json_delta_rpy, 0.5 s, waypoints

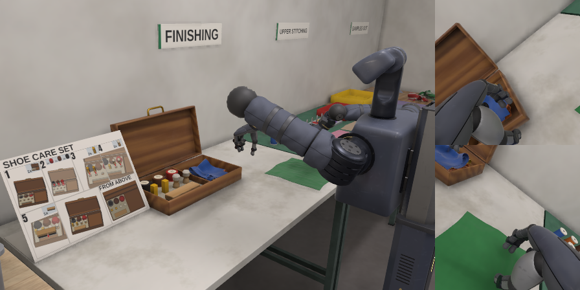R 442 -309 96, 1 9 -100, 100 8 1, 46, tips 15 17 124, 23 77 125, 7 78 126, -10 40 66, -21 39 60. L 570 -33 138, 0 -6 -100, -100 5 0, 47, tips 15 -16 125, 24 -77 125, 6 -78 125, -10 -40 66, -21 -39 59. Base. Camera -308 1199 680, 61 -72 -33, -76 -65 3

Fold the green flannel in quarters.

{"right": {"position": {"x": -4.5, "y": -75.1, "z": -37.2}, "rotation": {"roll": 0.0, "pitch": -0.8, "yaw": 4.1}, "grip": 0.48, "thumb": {"thumb_x": 0.1, "thumb_y": -1.1, "thumb_z": 0.1}, "index": {"index_x": 0.1, "index_y": 0.6, "index_z": 0.0}, "middle": {"middle_x": 0.0, "middle_y": 0.3, "middle_z": 0.1}, "ring": {"ring_x": 0.0, "ring_y": 0.0, "ring_z": 0.2}, "little": {"little_x": 0.5, "little_y": -0.1, "little_z": -0.5}}, "left": {"position": {"x": -117.3, "y": -129.7, "z": -60.6}, "rotation": {"roll": -1.3, "pitch": -1.1, "yaw": -0.5}, "thumb": {"thumb_x": 0.1, "thumb_y": 0.1, "thumb_z": -0.4}, "index": {"index_x": 0.0, "index_y": -0.1, "index_z": 0.0}, "middle": {"middle_x": 0.0, "middle_y": -0.1, "middle_z": 0.0}, "ring": {"ring_x": 0.0, "ring_y": 0.0, "ring_z": 0.2}, "little": {"little_x": 0.3, "little_y": 0.0, "little_z": 0.0}}, "base": {"forward": -0.1, "left": 0.0, "turn_left": 0.0}}
